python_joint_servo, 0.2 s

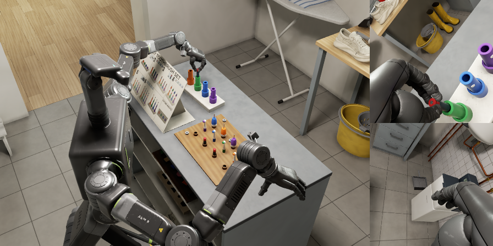R joints 93 44 -65 91 -114 90 -139, 559 -234 389, 0 0 -100, 100 0 0, 96, tips 15 -12 123, 21 106 124, 4 106 125, -13 107 122, -28 104 102. L joints 47 86 -56 47 119 -51 -44, 367 762 166, 0 3 -100, -99 -12 0, 4, tips 15 -37 124, 24 -54 125, 6 -58 125, -10 -43 56, -22 -42 51. Torso joints 384. Base. Camera 255 -985 1398, 1 73 -68, 100 -4 -3
right.servo_j([1.619, 0.766, -1.129, 1.583, -1.991, 1.575, -2.421])
right.gripper.move(0.096)
right.move_thumb(0.015, -0.012, 0.123)
right.move_index(0.021, 0.106, 0.124)
right.move_middle(0.004, 0.106, 0.125)
right.move_ring(-0.013, 0.107, 0.122)
right.move_little(-0.028, 0.104, 0.102)
left.servo_j([0.816, 1.508, -0.985, 0.827, 2.070, -0.888, -0.771])
left.gripper.move(0.004)
left.move_thumb(0.015, -0.037, 0.124)
left.move_index(0.024, -0.054, 0.125)
left.move_middle(0.006, -0.058, 0.125)
left.move_ring(-0.010, -0.043, 0.056)
left.move_little(-0.022, -0.042, 0.051)
torso.move(0.384)
base.move(0.000, 0.000, 0.000)

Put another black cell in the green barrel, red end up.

left.servo_j([0.802, 1.508, -0.990, 0.828, 2.088, -0.874, -0.781])
left.gripper.move(0.000)
left.move_thumb(0.016, -0.048, 0.120)
left.move_index(0.023, -0.050, 0.124)
left.move_middle(0.005, -0.049, 0.121)
left.move_ring(-0.011, -0.042, 0.056)
left.move_little(-0.021, -0.041, 0.051)
